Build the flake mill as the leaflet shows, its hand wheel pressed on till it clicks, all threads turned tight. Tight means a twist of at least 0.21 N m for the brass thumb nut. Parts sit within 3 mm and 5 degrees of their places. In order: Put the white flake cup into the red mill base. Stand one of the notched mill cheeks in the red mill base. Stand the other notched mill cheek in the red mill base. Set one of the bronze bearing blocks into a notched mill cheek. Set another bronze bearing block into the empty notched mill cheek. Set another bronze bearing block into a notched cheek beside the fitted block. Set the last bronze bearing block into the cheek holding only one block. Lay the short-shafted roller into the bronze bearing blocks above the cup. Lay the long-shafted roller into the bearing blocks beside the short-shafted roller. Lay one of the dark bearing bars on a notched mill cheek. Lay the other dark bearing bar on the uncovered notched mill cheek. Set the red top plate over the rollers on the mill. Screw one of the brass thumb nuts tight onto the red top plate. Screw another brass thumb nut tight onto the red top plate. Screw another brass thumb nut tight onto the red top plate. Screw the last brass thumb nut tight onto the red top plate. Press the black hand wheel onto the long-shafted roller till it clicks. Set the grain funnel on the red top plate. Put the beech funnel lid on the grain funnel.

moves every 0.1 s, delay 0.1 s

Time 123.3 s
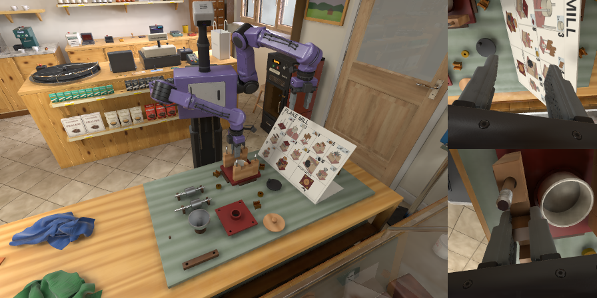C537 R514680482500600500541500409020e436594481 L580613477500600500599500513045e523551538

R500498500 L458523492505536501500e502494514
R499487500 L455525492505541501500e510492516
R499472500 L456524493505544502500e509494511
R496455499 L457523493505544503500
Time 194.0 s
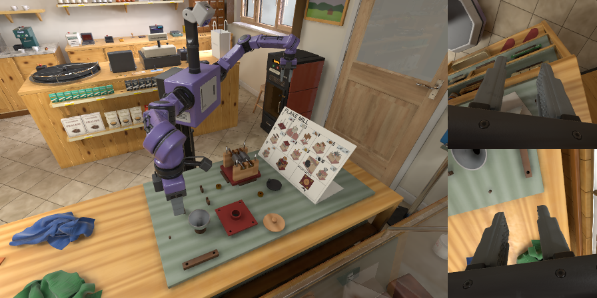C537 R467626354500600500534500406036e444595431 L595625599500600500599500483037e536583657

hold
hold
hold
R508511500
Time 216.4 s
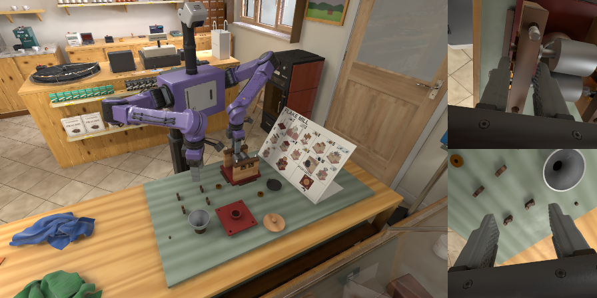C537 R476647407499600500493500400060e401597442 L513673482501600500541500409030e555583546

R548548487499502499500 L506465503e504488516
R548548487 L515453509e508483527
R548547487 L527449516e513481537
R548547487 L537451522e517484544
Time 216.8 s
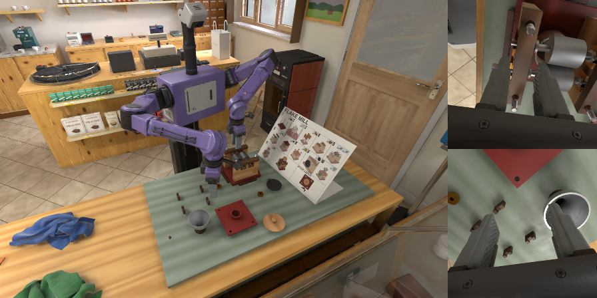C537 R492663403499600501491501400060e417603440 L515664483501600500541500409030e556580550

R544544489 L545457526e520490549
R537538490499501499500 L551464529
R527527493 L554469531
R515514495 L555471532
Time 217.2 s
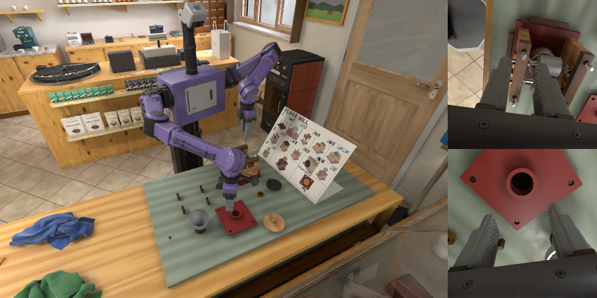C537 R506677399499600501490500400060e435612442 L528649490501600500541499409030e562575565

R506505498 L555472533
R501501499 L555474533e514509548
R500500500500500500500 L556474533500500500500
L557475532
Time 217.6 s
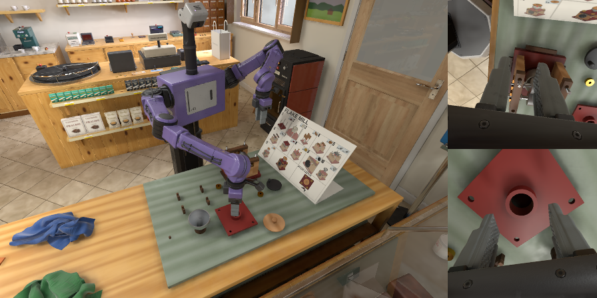C537 R510681398500600500490500401060e441615444 L546640501501600500541500409030e568576581

L558475532
L557475532501500500500
L556474532e503511530
L556474532501500500500
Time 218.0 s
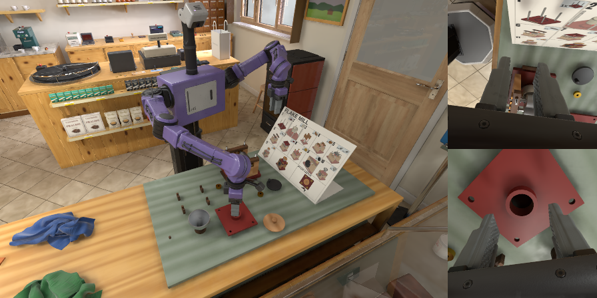C537 R510681398500600500490500401060e441615445 L565631511500600499541499409030e570580595

L557477533
L559481533
L553490530
L542503524
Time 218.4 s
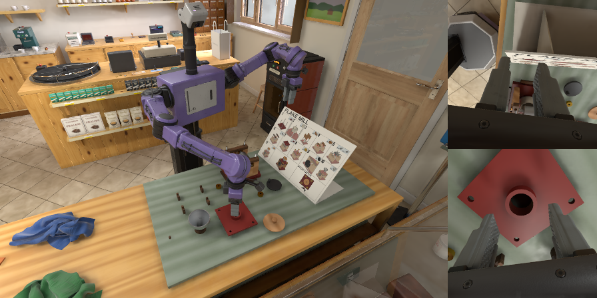C537 R510681398500600500490500401060e441615445 L583623521500600500541500409030e571583603

L527510516
L514510508
L505505503
hold
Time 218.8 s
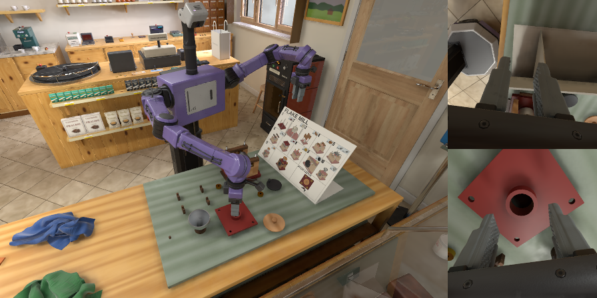C537 R510681398500600500490500401060e441615445 L594625527500600500541500409030e572587606

hold
hold
R501513501
R502525501
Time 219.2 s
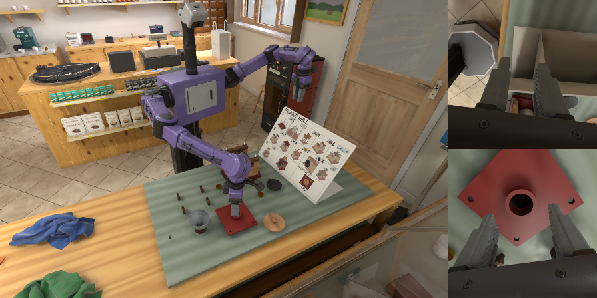C537 R510681398500600500490500401060e441615445 L595625527500600500541500409030e572587606

R502534501
R501533500
R500524500
R500515500
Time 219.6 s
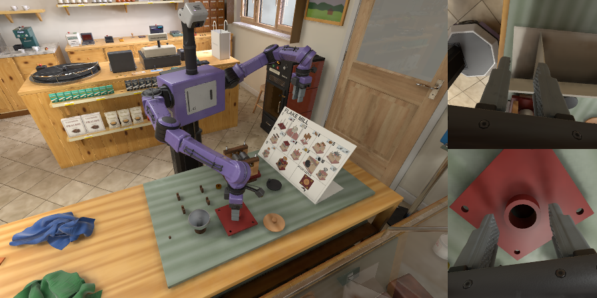C537 R510690398500600500490500401060e443620445 L595625527500600500541500409030e572587606

hold
hold
hold
R499500500500500500460
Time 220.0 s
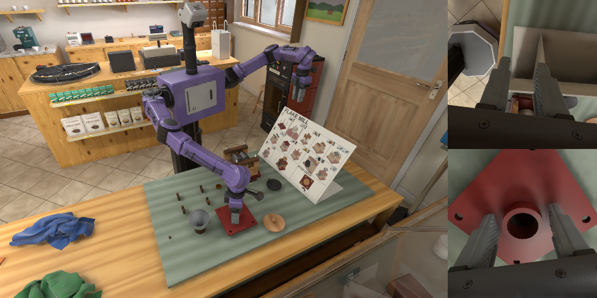C537 R510693398500600500490500401060e444622446 L595625527500600500541500409030e572587606

R499500500500500500460 L500500500
R499500500500500500460
R500499500500500500490
R500497500500500500490
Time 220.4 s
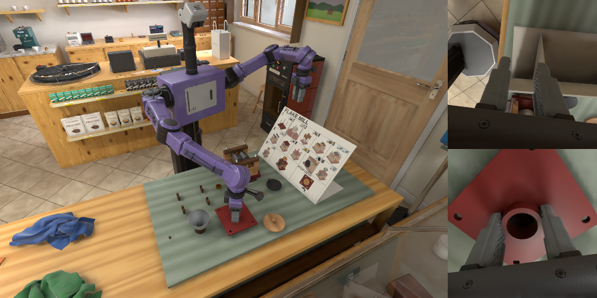C537 R510694398500600500490500401043e443622446 L595625527500600500541500409030e572587606

R500487500500500500490
R500472501
R500454503
R500440509
R501434516
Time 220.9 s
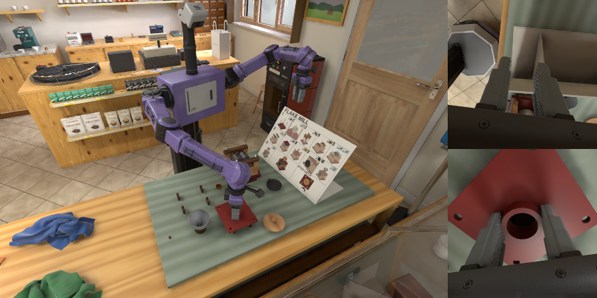C537 R510687398500600500490500401044e442618445 L595625527500600500541500409030e572587606

R502435524
R504441535
R505449545
R506459555
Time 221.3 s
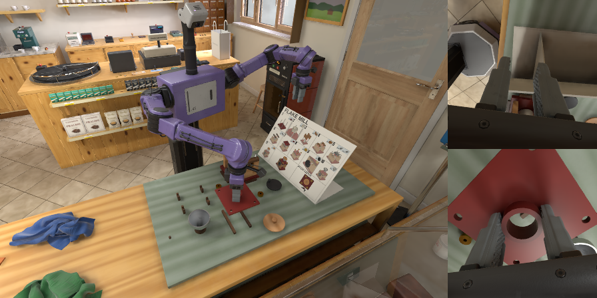C537 R511667404500600500490500401044e437606444 L595625527500600500541500409030e572587606

R506469561
R507480566e489491499
R507489568e494496499
R507496569e498499500
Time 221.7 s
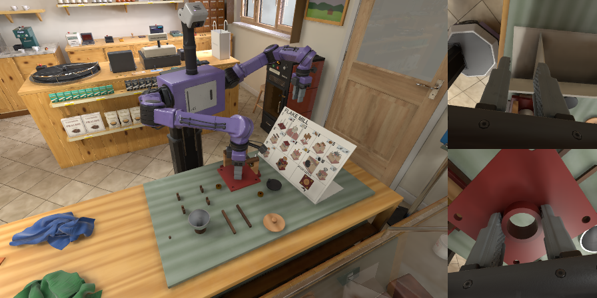C537 R513656423500600500490500401044e432599444 L595625527500600500541500409030e572587606

R507500570
R507502570
R508502570
R507503568
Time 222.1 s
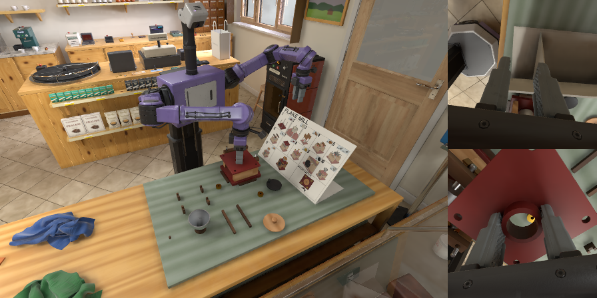C537 R516655445500600500489500401044e432599444 L595625527500600500541500409030e572587606

R507504564
R505508550
R503511533
R501509517
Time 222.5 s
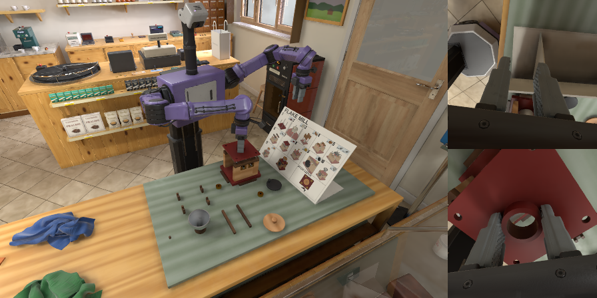C537 R519657466500600500490500401044e437599445 L595625527500600500541500409030e572587606

hold
hold
hold
hold
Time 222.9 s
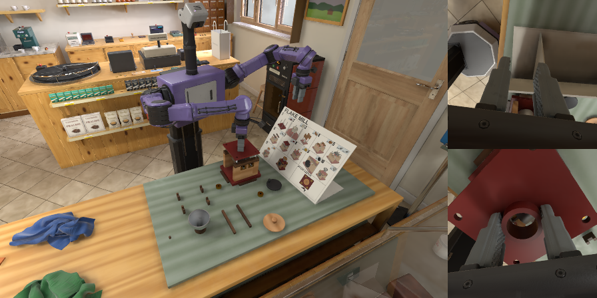C537 R519660470500600500490500401044e439601446 L595625527500600500541500409030e572587606

R500500500
R500503500
R499506500
R499508500
R499506500
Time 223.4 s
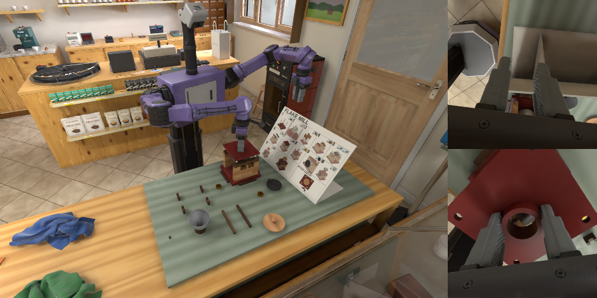C537 R519661470500600500490500401044e439601445 L595625527500600500541500409030e572587606

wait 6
R499498500
hold
hold
R499503500
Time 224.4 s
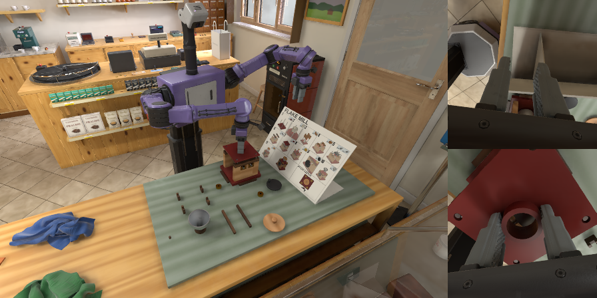C537 R519662470500600500490500401044e439602445 L595625527500600500541500409030e572587606

R499507500
R499511500
R499512500
hold
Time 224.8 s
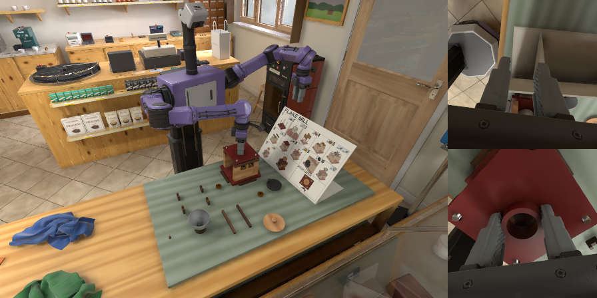C537 R519665470500600500489500401044e439603445 L595625527500600500541500409030e572587606

hold
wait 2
R499503499
R499500498
R500500499
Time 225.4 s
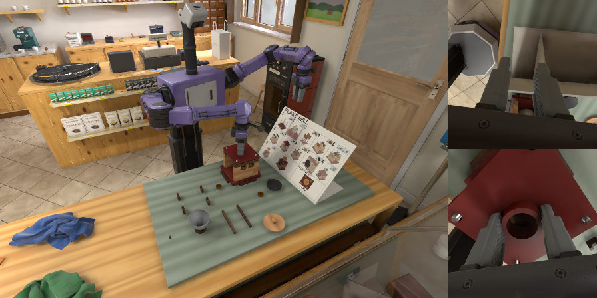C537 R519665470500600500489500401044e439603445 L595625528500600500541500409030e572587606

R501500500
R500500501
R499500502
R498500502
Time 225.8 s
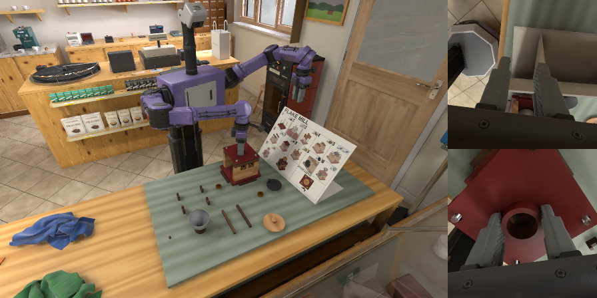C537 R519665470500600500490500401044e439603445 L595625527500600500541500409030e572587606

R497500501
R497500500
R497500498
R498500498
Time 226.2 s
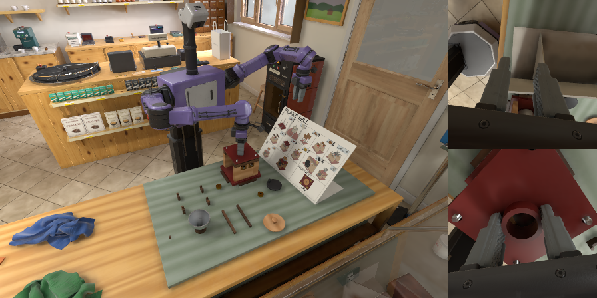C537 R519665470500600501489501401044e439603445 L595625527500600500541500409030e572587606

R499501498
R499503499
R499505500
R499506500
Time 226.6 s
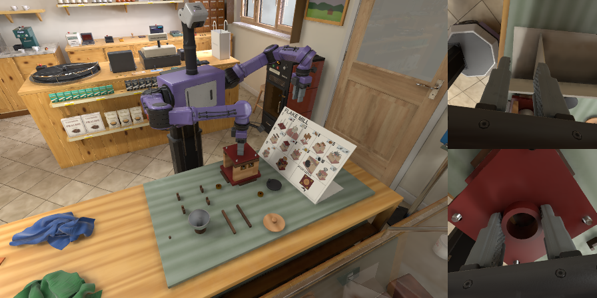C537 R519665470500600501490501401044e439604445 L595625528500600500541500409030e572587606

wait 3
R499502498
R500500498
hold
R501500500
R500500501
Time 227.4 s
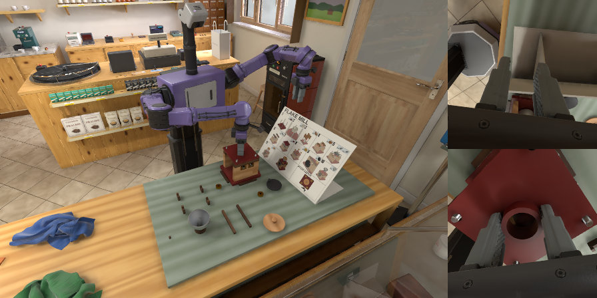C537 R519665470500600502490502401044e439604445 L595625528500600500541500409030e572587606

R499500503
R498501502
R497501501
R496500500
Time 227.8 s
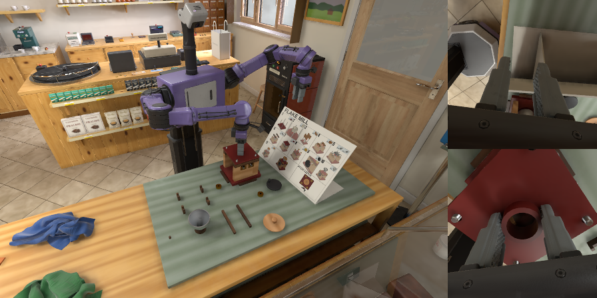C537 R519666470500600501489501401044e439604445 L595625527500600500541500409030e572587606

R497498498
R498498497
R500499497
R499500498
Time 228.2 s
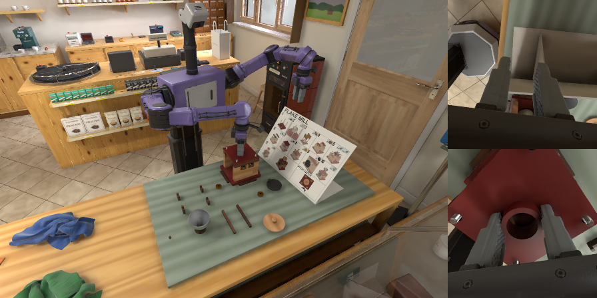C537 R519666470500600500489500401044e438604445 L595626528500600500541500409030e572587606

R499502500
hold
hold
hold
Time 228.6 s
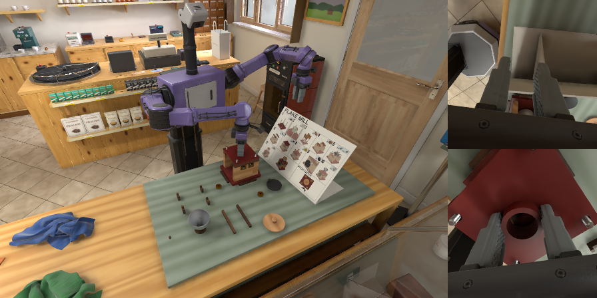C537 R519667470500600500489500401044e439604445 L595625527500600500541500409030e572587606

hold
R498500500500500500510 L508511500500492500513
R498498500 L518524499500484500500
R495488497 L529539498500472500500e507513495
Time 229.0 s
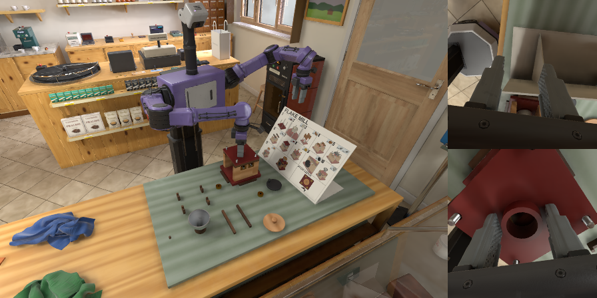C537 R519667470500600500489500401054e439604445 L596627527500600500544500410043e572587606

R492477492 L535549498500463500500e508514493
R480469481 L537554498500457500500e508514492
R466468469 L534554499500455500500e507512490
R454468460 L531553499500454499500
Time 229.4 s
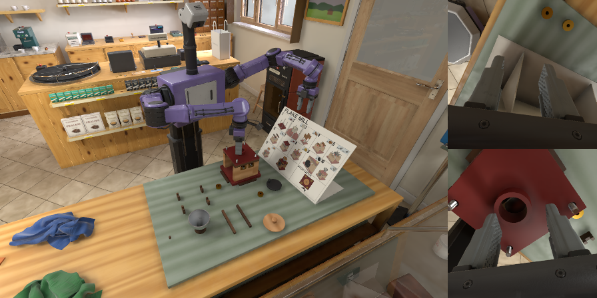C537 R515660466500600500489500401054e435601444 L607642527499600500576501435043e574591604

R449471456 L527553498500454499500
R449472455 L525554498500453499500
R450472456 L524557499499454499500
R451472456 L522561499499454499500e507514483
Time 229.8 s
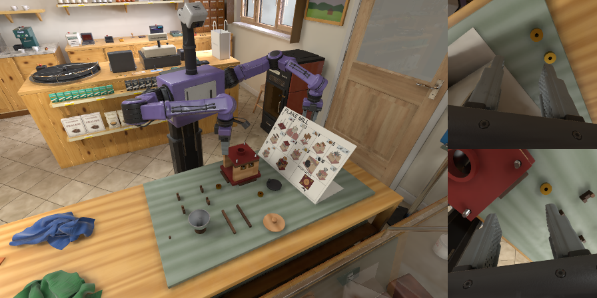C537 R499650452501600500489500401054e418597442 L616660526499600501598501482043e576594599

R450471456 L518564500499455499500e507516482
R449472456 L512559500500461499500e506516483
R449472455 L507550500500470499500
R449472455 L503532500500481499500
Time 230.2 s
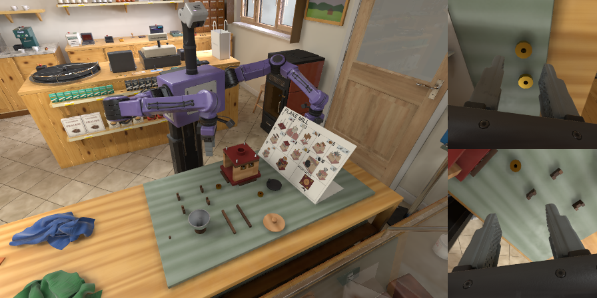C537 R483641438501600500490500401054e401594443 L622680526500600500595500530043e578599593

R449472455
R449471456
R450472457 L500501500
R456475462
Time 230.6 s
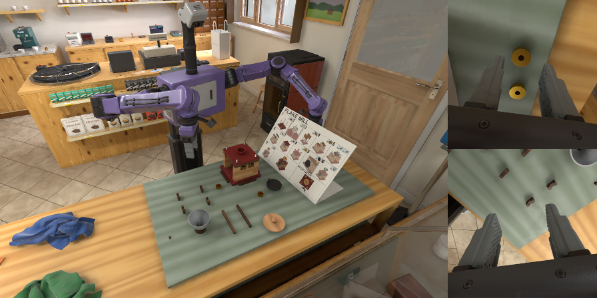C537 R466631424501600500490500401054e388593447 L622686526500600500591500541043e579601591

R465481468
R478488479
hold
hold
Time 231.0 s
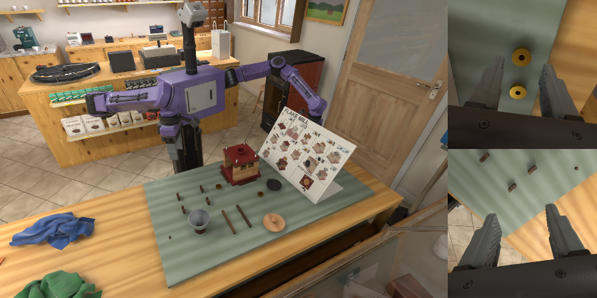C537 R455625414501600501490501401054e382593450 L622686525500600500591500541043e579601591

hold
hold
hold
L500512499
L500524498
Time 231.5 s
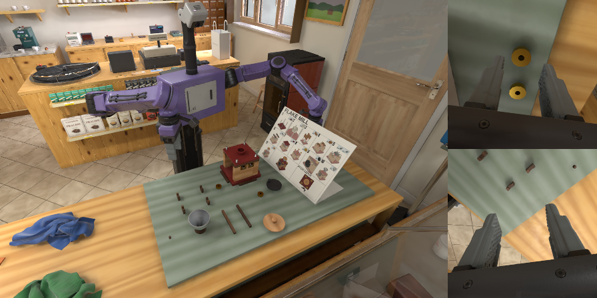C537 R455625414500600500489500401054e382592450 L622686526500600500591500541043e579601591

L500533498
L500533498
L500524499
L500514500
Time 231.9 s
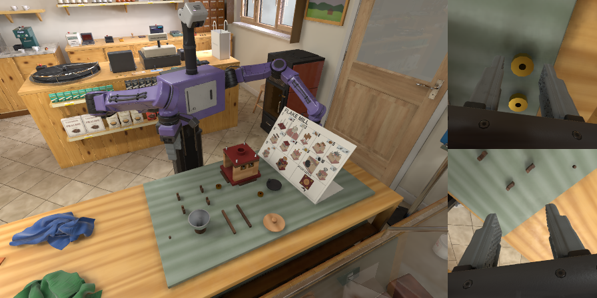C537 R455625414500600500489500401054e382592450 L622695525500600500591500541043e579604587

hold
hold
hold
L500500500500500500460
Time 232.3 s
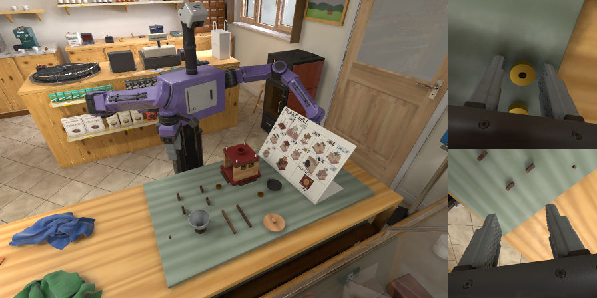C537 R455625414500600500489500401054e382592450 L622698525500600500591500541043e580605586

L500500500500500500460
L500500500500500500463
hold
L500498500
L499486500
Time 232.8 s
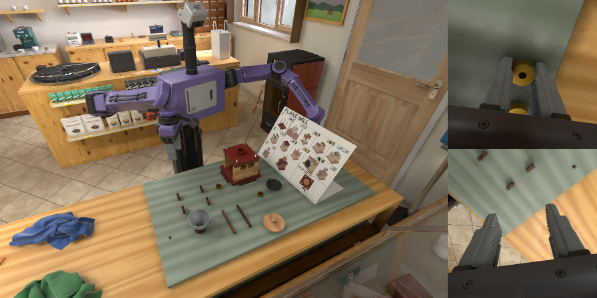C537 R455625414500600500489500401054e382592450 L622698525500600500591500541025e580605586

L499471500500499500500e498491512
L499452500499497500500
L499439500500495501500
L498430500500494501500
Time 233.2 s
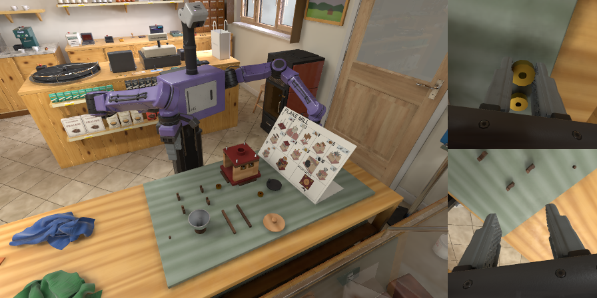C537 R455625414500600500489500401054e382592450 L622691525500600500591500542025e579603589

L498427499500493501500
L497427498500492500500e491473508
L495427498501492500500e491475506
Re500503499 L493427498501492500500
